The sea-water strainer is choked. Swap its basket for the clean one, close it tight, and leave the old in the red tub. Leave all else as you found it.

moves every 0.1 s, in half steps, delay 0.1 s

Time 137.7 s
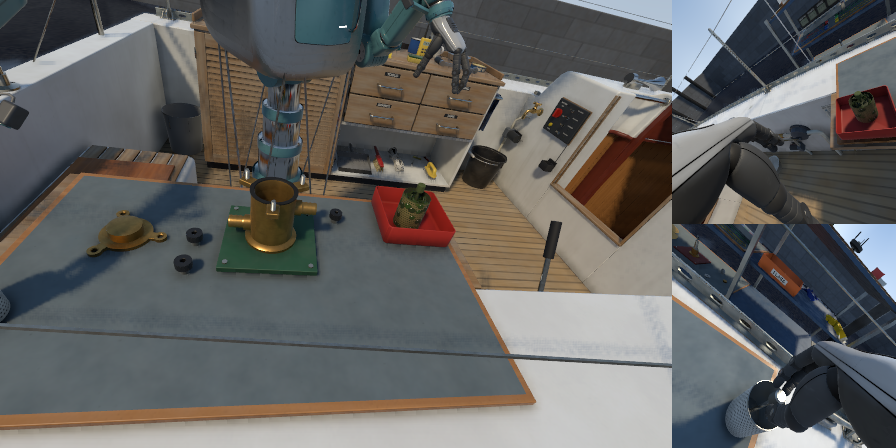C539 R395584307500600500492500400021t515529624i524564625m506565625e390514399 L572544458500600500426500568096t515512623i521394624m504394625e534547522

R500500500t500504500i500494500m500495500
Rt500504500i500495500m500495500
Rt500503499i499498499m500499499
R500502500t501510497i499496498m500496498
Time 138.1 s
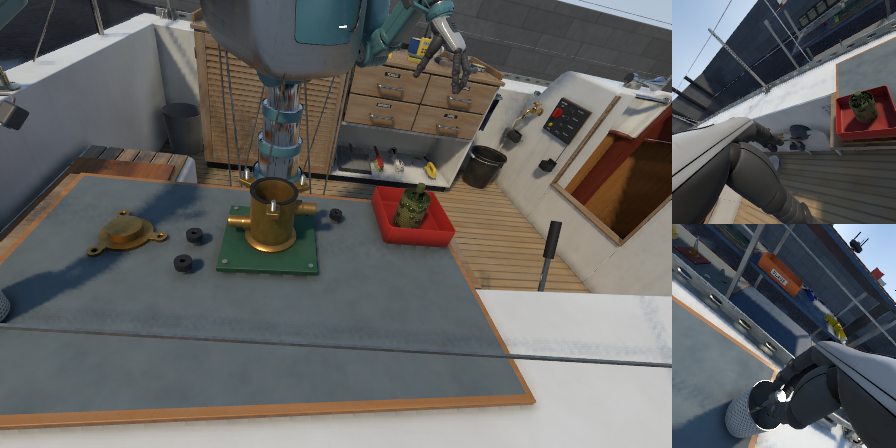C539 R395584307500600500492500400012t515532625i524558626m506559626e390514399 L572544458500600500426500568096t515512623i521394624m504394625e534547522

Rt502518494i498493497m500493496
R500500500t502519493i498491497m499491496
Rt502519493i498490497m499490496
R500496500
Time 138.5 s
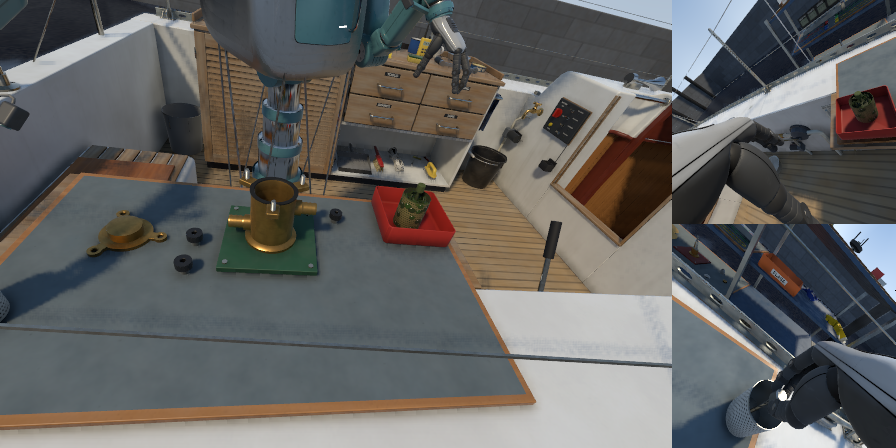C539 R395585307500600500492500400009t515534624i524558625m506559625e390514399 L572544458500600500426500568096t515512623i521394624m504394625e534547522

R500480500
R504460503i498490496
R526444515
R548438530500498500500
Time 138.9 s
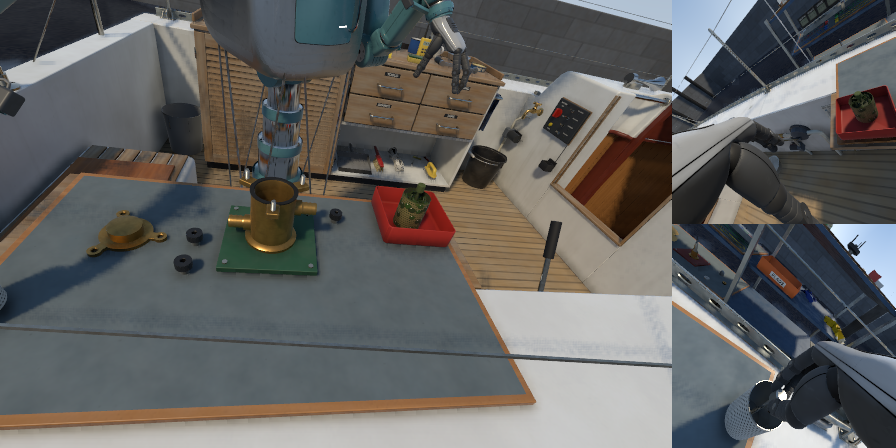C539 R396579307500600500492500400009t515534624i524558625m506559625e388513400 L572544458500600500426500568096t515512623i521394624m504394625e534547522

R572446545500496500500
R590458557500496500500
R600462560500496500500e493510527
R600462562500494500500
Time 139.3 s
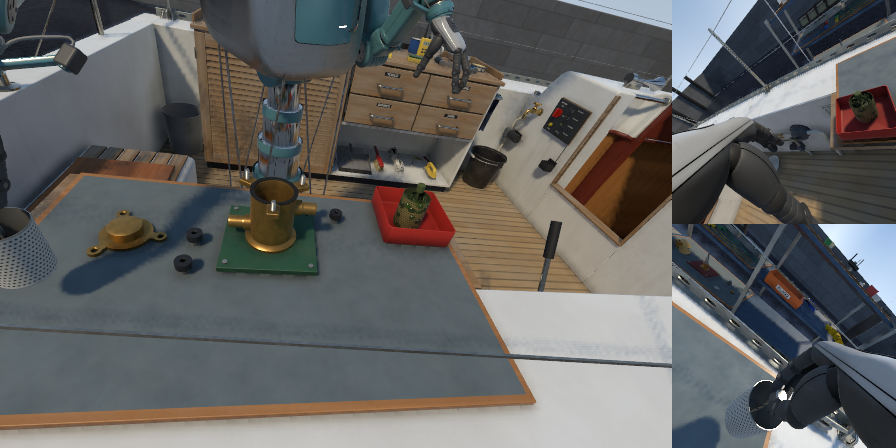C539 R412568318500600500495500400009t515534624i524558625m506559625e384513408 L572544458500600500426500568096t515512623i521394624m504394625e534547522

R600464562
R600466562502494498500
R602464562502488498500
R600464562502482500500e508500483
